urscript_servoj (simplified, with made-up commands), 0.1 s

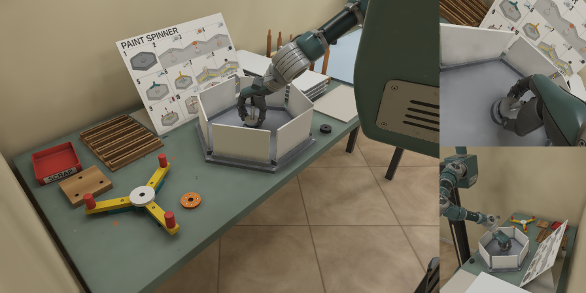R joints 56 74 -99 115 15 -48 90, 442 -300 46, 0 1 -100, 98 -19 0, 38, tips 15 19 124, 24 71 125, 7 73 125, -9 41 57, -21 39 53. Torso joints 859. Base. Camera 58 377 529, 48 -64 -60, -82 -57 -5
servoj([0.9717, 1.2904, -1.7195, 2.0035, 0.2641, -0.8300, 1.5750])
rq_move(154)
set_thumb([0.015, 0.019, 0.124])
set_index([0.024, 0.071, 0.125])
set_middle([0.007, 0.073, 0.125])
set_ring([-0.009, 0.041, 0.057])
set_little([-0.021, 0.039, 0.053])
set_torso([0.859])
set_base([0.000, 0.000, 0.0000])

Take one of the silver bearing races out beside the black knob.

servoj([0.9806, 1.2998, -1.7152, 2.0174, 0.2788, -0.8372, 1.5620])
rq_move(194)
set_thumb([0.016, 0.042, 0.119])
set_index([0.023, 0.061, 0.123])
set_middle([0.006, 0.061, 0.121])
set_ring([-0.010, 0.042, 0.057])
set_little([-0.021, 0.040, 0.052])
set_base([0.000, 0.000, -0.0001])
